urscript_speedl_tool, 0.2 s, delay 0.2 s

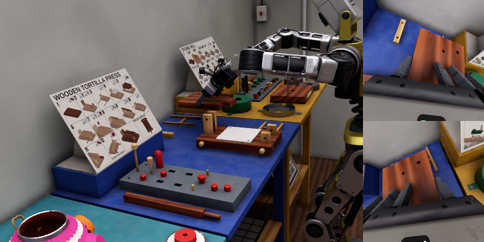R 105 480 1778, -66 70 29, 54 16 83, 61. L 49 481 1677, -56 70 45, 47 -18 86, 60. Base. Camera 643, -3 33 95, 100 9 0

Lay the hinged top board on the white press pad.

speedl(in_tool([-0.015, -0.043, -0.099, -0.05, -0.02, 0.02]), a=5) # right
rq_move(125) # right
speedl(in_tool([-0.002, -0.017, -0.104, -0.05, -0.02, 0.03]), a=5) # left
rq_move(125) # left
set_base([0.000, 0.000, 0.00])
